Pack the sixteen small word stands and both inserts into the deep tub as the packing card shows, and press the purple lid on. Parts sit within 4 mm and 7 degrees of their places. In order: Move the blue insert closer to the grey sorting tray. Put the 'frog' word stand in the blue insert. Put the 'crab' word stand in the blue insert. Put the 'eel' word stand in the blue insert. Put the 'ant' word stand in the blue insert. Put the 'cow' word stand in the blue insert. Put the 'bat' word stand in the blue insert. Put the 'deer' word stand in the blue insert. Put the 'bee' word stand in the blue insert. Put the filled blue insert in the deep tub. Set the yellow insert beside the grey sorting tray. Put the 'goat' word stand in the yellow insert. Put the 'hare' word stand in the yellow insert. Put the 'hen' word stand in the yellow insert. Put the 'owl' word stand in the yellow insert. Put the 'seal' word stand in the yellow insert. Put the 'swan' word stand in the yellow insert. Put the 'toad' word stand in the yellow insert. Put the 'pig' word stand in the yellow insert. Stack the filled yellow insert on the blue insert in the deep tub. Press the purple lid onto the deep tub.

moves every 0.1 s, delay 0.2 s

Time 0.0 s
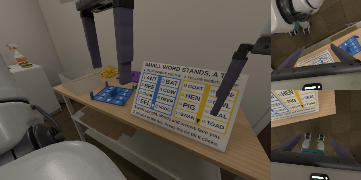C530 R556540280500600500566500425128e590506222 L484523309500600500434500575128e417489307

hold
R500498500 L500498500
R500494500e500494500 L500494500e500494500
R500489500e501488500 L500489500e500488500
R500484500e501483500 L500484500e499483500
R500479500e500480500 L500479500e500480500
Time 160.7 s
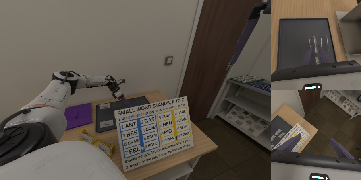C530 R588520317527591531576500435128e570495230 L489629408553585501532480407024e428546341

L504507501500500501500
L509515501
L513522500500501501500
L515524500
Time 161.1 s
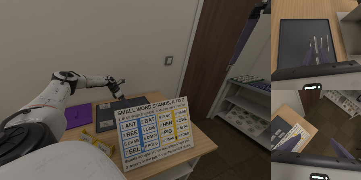C530 R588520317527591531576500435128e570495230 L489630408553585501533481408024e429546342

L512519500
L508513500
L504506501
L501502500
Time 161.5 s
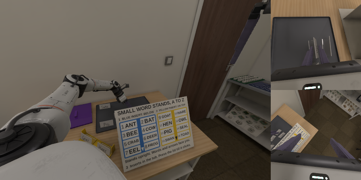C530 R588520317527591531576500435128e570495230 L496640408552585501532481407024e437551344

hold
L499500500500500500476
hold
hold
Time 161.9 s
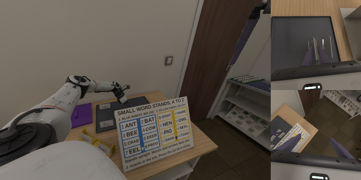C530 R588520317527591531576500435128e570495230 L496641408552585501532481407024e437552344

hold
hold
hold
hold
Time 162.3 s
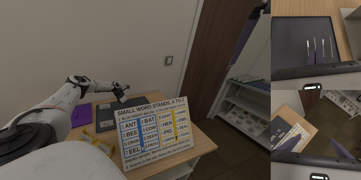C530 R588520317527591531576500435128e570495230 L496641408552585501532481407002e437552344

hold
L500488500
L500474500
L498465498
L494463494499502500500
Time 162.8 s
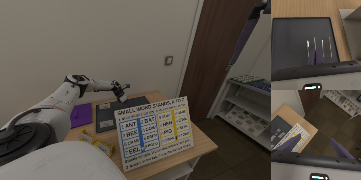C530 R588520317527591531576500435128e570495230 L496638408552585501532481407002e436550344

L482470483498506501500
L470481471498509502500
L463492463497511502500
L461498460497512502500
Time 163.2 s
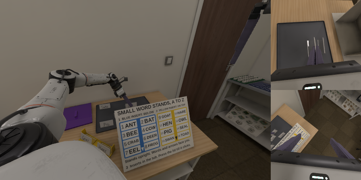C530 R588520317527591531576500435128e570495230 L488623401550586496526481405002e422544339

L462501458496513502500
L464502456496513502500
L467502453496513502500
Re500499500 L470502451496514501500e474509475
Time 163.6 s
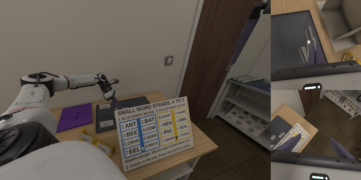C530 R588520317527591531576500435128e570495230 L472623382546587484509477403002e407545329

L473502450495514501500
L476502448495513500500
L478502446495513500500
L482500446495513499500e482504474
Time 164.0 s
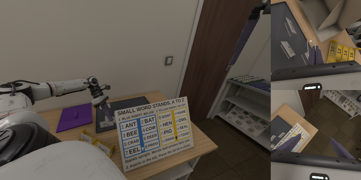C530 R588520317527591531576500435128e570495230 L461624363541587472492473404002e399548320

L486500445495513499500e484505474
L489501444494512499500e486503475
L491501445494512498500e488502476
L493500449495511498500
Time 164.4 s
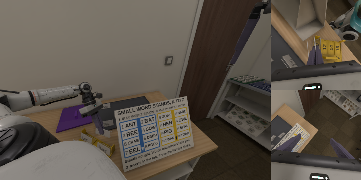C530 R588520317527591531576500435128e570495230 L454624339535585460474468409002e390550307

L495500460496508498500
L496500474497505499500
L498500488498503499500
hold
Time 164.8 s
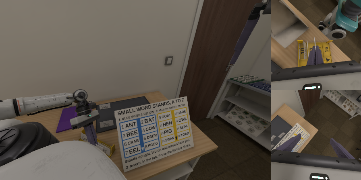C530 R588520317527591531576500435128e570495230 L451624320531581450461463416002e385550297

hold
hold
hold
L500506500
L499513500
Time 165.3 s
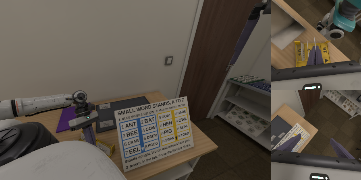C530 R588520317527591531576500435128e570495230 L451624318530580449459463417002e385550296

L499520500e503503506
L499525500e503505506
L499527500e504504508
L500525500e504501509
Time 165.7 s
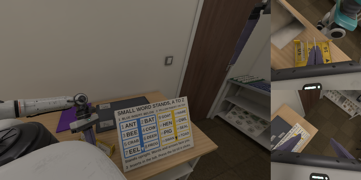C530 R588520317527591531576500435128e570495230 L451631318531580448459462417002e386551298

L500518500e504501508
L500511500501500501522e502501504
L500505500e500501500
hold
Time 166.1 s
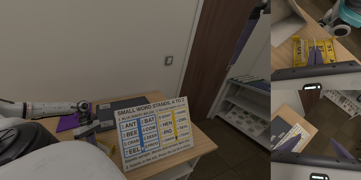C530 R588520317527591531576500435128e570495230 L450640318530580448459462417002e387551301

hold
hold
hold
hold
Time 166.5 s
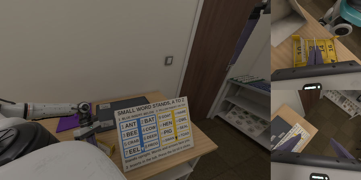C530 R588520317527591531576500435128e570495230 L450641318530581449459463417002e387552302

hold
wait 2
L496489507
L492478514
L490471519
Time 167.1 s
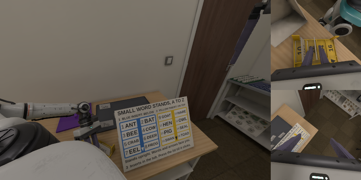C530 R588520317527591531576500435128e570495230 L450641318530581449459463417024e387552302

L490469525500499500500e501500502
L495477536500493501500e504500509
L503487546501488502500e509501518
L509495551502485502500
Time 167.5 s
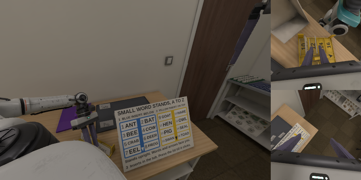C530 R588520317527591531576500435128e570495230 L446628328531581450461463415024e387551302

L512501553502483502500
L513504553502482501500
L513504553502482501500
L513504552502482500500
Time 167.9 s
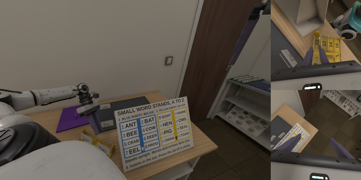C530 R588520317527591531576500435128e570495230 L450627351540583460483464408024e394550313

L513504552501481499500
L513504553501481499500
L513504553500482499500
L512504552500482498500
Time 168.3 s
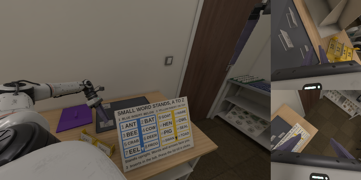C530 R588520317527591531576500435128e570495230 L455628371548583472506465407024e400548322

L512504549500483498500
L509504538500487498500e529505517
L506503525500491498500e519508510
L502502513e509505503
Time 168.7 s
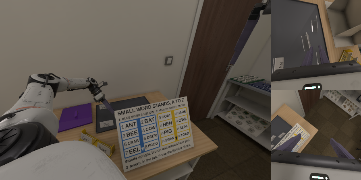C530 R588520317527591531576500435128e570495230 L460629393557581484529463412024e415546335

hold
hold
hold
L505507499
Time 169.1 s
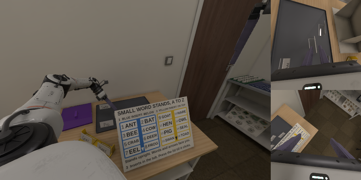C530 R588520317527591531576500435128e570495230 L462630400559580489535462415024e421548338

L510514498500499501500
L515520498
L517523498
L513520498
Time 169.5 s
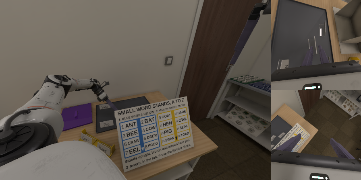C530 R588520317527591531576500435128e570495230 L464633400559580489536462415024e421548338

L509513498501500500500
L504506499
hold
hold
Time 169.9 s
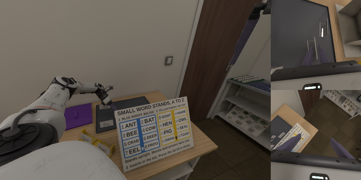C530 R588520317527591531576500435128e570495230 L470641399559580490536463415024e425551340

L500500500500500500476
hold
hold
hold
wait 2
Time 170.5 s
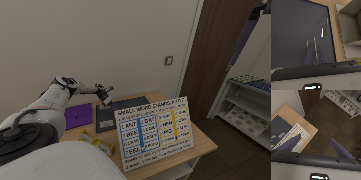C530 R588520317527591531576500435128e570495230 L470642399559580490536463414008e425551340

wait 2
L500489500
L500477500
L500467499
L499463494500502500500
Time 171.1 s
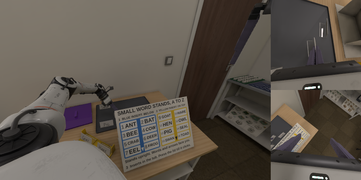C530 R588520317527591531576500435128e570495230 L470638399558581490536463414002e422549338

L495469480500506501500
L491479465500509502500
L488489455500512502500
L486497450500514502500
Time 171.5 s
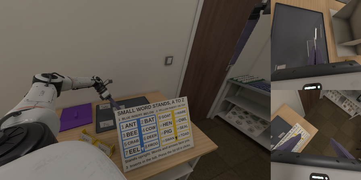C530 R588520317527591531576500435128e570495230 L469624393556582488532464412002e410545331

L486501449499514501500e474505473
L486501448499514501500e476508473
L486502448499514501500e478505473
L485502448499514501500e481502474
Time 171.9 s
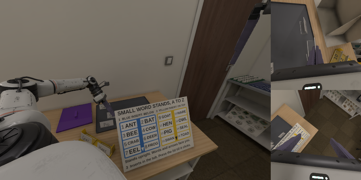C530 R588520317527591531576500435128e570495230 L463623374551583479518466408002e400547322

L485502448498515500500
L486501448498515500500
L486501448498514500500
L485501448498514499500e487500473
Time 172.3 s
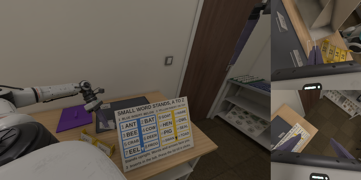C530 R588520317527591531576500435128e570495230 L456624348544584468495466406002e389548306

L485501448497514499500e488499473
L486501448497514499500e490498474
L486501450497514498500e491496474
L487500454497512498500e493495476
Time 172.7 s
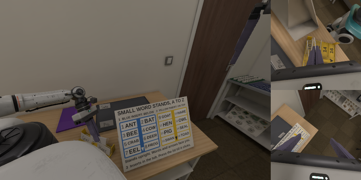C530 R588520317527591531576500435128e570495230 L450624325536583458475465410002e383547293

L490500466498509499500e495496481
L494500479498506499500e497498489
L497500490
L499500497499501500500
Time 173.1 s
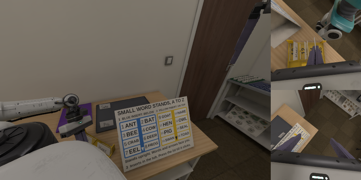C530 R588520317527591531576500435128e570495230 L446624309531581451461463415002e381546286

hold
hold
L500507500
L499514500
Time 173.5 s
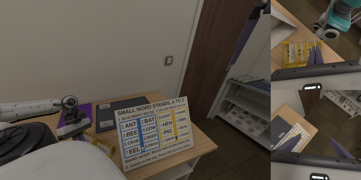C530 R588520317527591531576500435128e570495230 L445624306530580448459462417002e381545285

L499520500
L500525500501500500500e502505507
L500527500e502507507
L500525500e502507507
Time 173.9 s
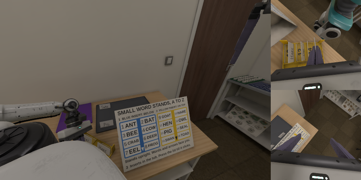C530 R588520317527591531576500435128e570495230 L445630306530580448459462417002e382546287

L500518501
L500511500500500500522
L500505500
hold
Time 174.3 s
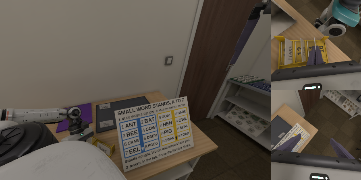C530 R588520317527591531576500435128e570495230 L445640306530580449459462417002e383549290

hold
hold
L500500500
hold
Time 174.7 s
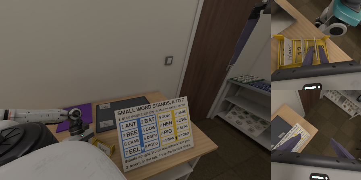C530 R588520317527591531576500435128e570495230 L445641306530580449459462417024e383549291

hold
L496489507
L492477514
L489470520501500500500
L488469527501499501500e500498500
L489476539503496504500e503500510
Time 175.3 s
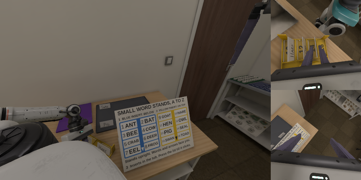C530 R588520317527591531576500435128e570495230 L443636309530580449459463417024e382548290

L493486550506494507500e506497520
L495496555508493509500e509498526
L497501557509492510500e511500528
L497503557509491510500e513501529
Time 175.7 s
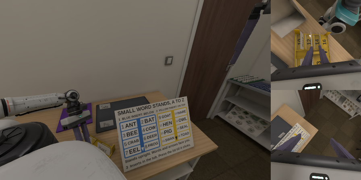C530 R588520317527591531576500435128e570495230 L438626326528585455465465413024e384546294

L497503557510491509500
L498503558511491509500
L498503558511490509500
L497503558511490508500
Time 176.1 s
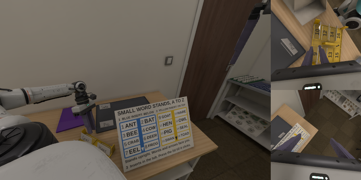C530 R588520317527591531576500435128e570495230 L437627354519594472484475405024e391546310

L497503558511490508500
L497503558512490507500
L497503558512490507500
L496502558512490507500
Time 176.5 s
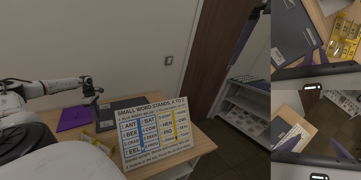C530 R588520317527591531576500435128e570495230 L436628376512598487499487401024e397545319

L497502559512490506500
L497502558513490506500
L497501555512491506500
L497500542510493504500
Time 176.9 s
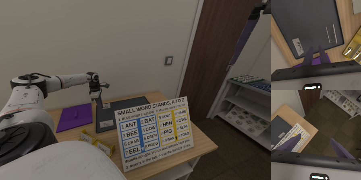C530 R588520317527591531576500435128e570495230 L434629401503600504515503401024e408545330

L498501528507495502500
L498501515505498501500
L499500505502500501500
hold
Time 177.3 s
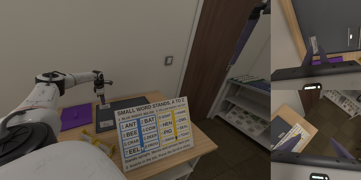C530 R588520317527591531576500435128e570495230 L433629421496598518525518405024e419546337

hold
hold
hold
L499507501500499500500
L499515503
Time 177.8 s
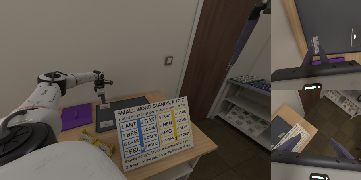C530 R588520317527591531576500435128e570495230 L433629421496598519525519405024e419546337

L499522505
L498525505500499501500e515507506
L498521504e514506506
L499513503e509505503
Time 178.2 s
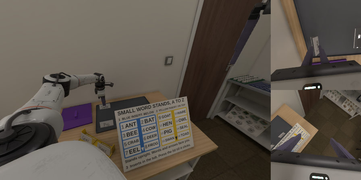C530 R588520317527591531576500435128e570495230 L433635422495598518526519405024e423548339

L500506501e503502500
L500502500e501500500
hold
L500499501500500500476
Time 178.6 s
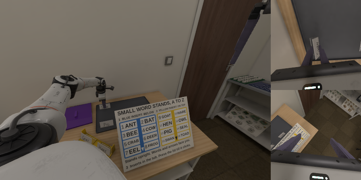C530 R588520317527591531576500435128e570495230 L432642423494598518526519405024e427550341

hold
L500500500
hold
hold
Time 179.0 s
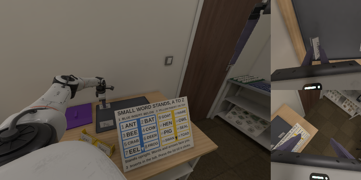C530 R588520317527591531576500435128e570495230 L432642424494598518526519406021e427550341

hold
hold
hold
L500488500
L500475499
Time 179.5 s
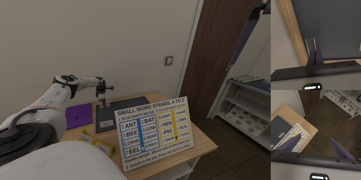C530 R588520317527591531576500435128e570495230 L432642424494598519526519406002e427550341

L499466497
L498463492499502500500
L495471475496505501500
L491482458493507502500
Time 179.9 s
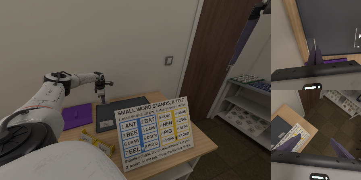C530 R588520317527591531576500435128e570495230 L432630423495598519526519405002e423546339

L489492449492509503500
L488499445491510503500
L488502444490509502500
L488502444490509502500e474506471
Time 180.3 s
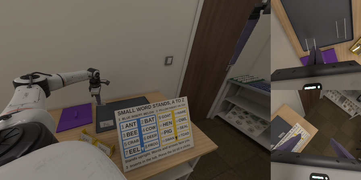C530 R588520317527591531576500435128e570495230 L428623404493599511514512402002e408545329

L488503443490510502500
L488503443490510501500
L488502443490510501500
L488502443490510501500e482500470
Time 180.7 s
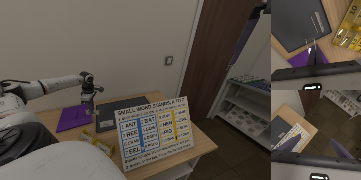C530 R588520317527591531576500435128e570495230 L423623380490600500499500400002e395546316

L488502443490510501500e484501470
L488502444490510500500e485500468
L488502444489510500500e487497469
L488502443489509500500e489496469
